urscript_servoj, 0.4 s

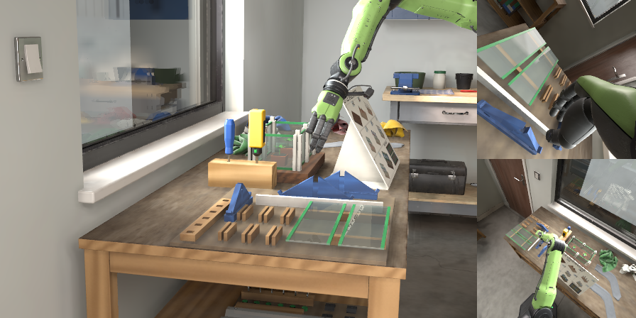R joints -58 124 79 -3 107, 538 -561 162, 3 -35 -94, 99 12 -1, 22, tips 15 28 124, 23 65 125, 7 65 125, -10 40 66. Torso joints 743. Base. Camera 2146 -105 451, -90 -38 -19, -39 92 0
servoj([-1.0204, 2.1650, 1.3798, -0.0552, 1.8610])
rq_move(197)
set_thumb([0.015, 0.028, 0.124])
set_index([0.023, 0.065, 0.125])
set_middle([0.007, 0.065, 0.125])
set_ring([-0.010, 0.040, 0.066])
set_torso([0.743])
set_base([0.000, 0.000, 0.0000])

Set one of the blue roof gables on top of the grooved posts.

servoj([-0.9935, 2.1498, 1.3874, -0.0468, 1.8412])
rq_move(198)
set_thumb([0.015, 0.029, 0.124])
set_ring([-0.010, 0.040, 0.065])
set_torso([0.695])
set_base([0.000, 0.000, -0.0002])
